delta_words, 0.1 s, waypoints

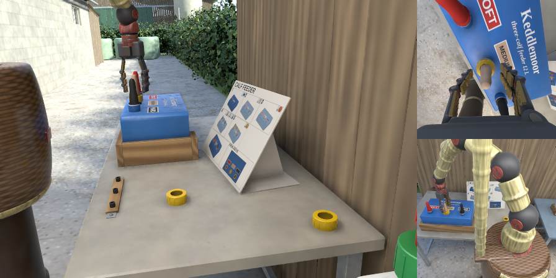R -303 194 1367, 0 100 2, 98 0 -21, 72. Camera 1197, -1 29 96, 100 4 0

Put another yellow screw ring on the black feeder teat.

R right 5 up 58 near 14 tipnear 2 cw 1
